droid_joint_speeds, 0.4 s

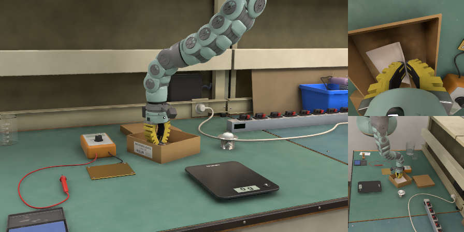R joints -110 6 -13 12 -27 -24 16, 24 216 45, 1 0 -100, -92 -38 -1, 4. Torso joints 830. Camera -346 -891 373, 35 91 -21, 93 -36 1

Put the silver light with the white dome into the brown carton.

[0.05, 0.10, 0.04, -0.20, 0.05, 0.15, 0.22, 0.74, 0.000]
